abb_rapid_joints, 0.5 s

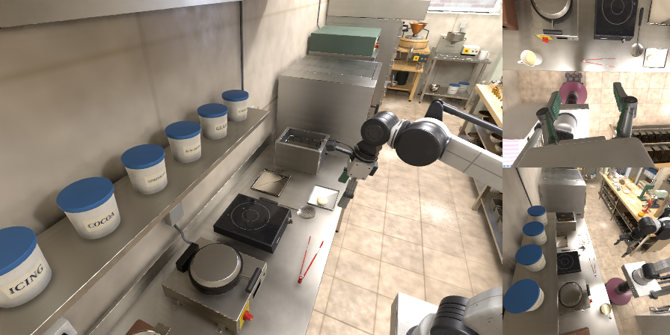R joints 17 -18 78 0 77 151, 434 -126 1424, 21 -7 -97, 18 -98 11, 98. Torso joints 383. Camera 407 601 1976, 36 -75 -56, -90 -43 0
MoveAbsJ [17.4,-17.8,78.4,0.1,77.0,151.3], vmax, fine, tool0;
g_MoveTo 98.3;
Set_torso [382.9];

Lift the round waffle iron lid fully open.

MoveAbsJ [11.1,-19.7,93.1,2.6,66.2,134.5], vmax, fine, tool0;
g_MoveTo 87.5;
